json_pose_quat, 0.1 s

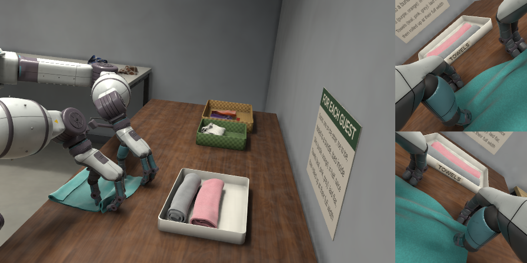R 743 -148 821, -3 0 -100, 100 -9 -3, 22, tips 22 37 153, 30 80 155, 6 79 154. L 774 31 821, -3 0 -100, -97 22 3, 60, tips 22 -19 153, 30 -98 154, 6 -99 154. Base. Camera 1093 -1069 1402, -10 94 -33, 99 14 9
{"right": {"position": [0.743, -0.148, 0.821], "rotation": [0.012, -0.739, -0.674, 0.010], "gripper": 0.022, "thumb": [0.022, 0.037, 0.153], "index": [0.030, 0.080, 0.155], "middle": [0.006, 0.079, 0.154]}, "left": {"position": [0.774, 0.031, 0.821], "rotation": [0.011, 0.624, -0.782, -0.011], "gripper": 0.060, "thumb": [0.022, -0.019, 0.153], "index": [0.030, -0.098, 0.154], "middle": [0.006, -0.099, 0.154]}, "base": [0.000, 0.000, 0.000]}

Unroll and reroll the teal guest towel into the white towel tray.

{"right": {"position": [0.744, -0.148, 0.820], "rotation": [0.011, -0.739, -0.674, 0.010], "gripper": 0.024, "thumb": [0.022, 0.035, 0.153]}, "left": {"position": [0.775, 0.031, 0.828], "rotation": [0.011, 0.624, -0.782, -0.013], "gripper": 0.045, "thumb": [0.022, -0.027, 0.153], "index": [0.030, -0.089, 0.154], "middle": [0.006, -0.090, 0.154]}}
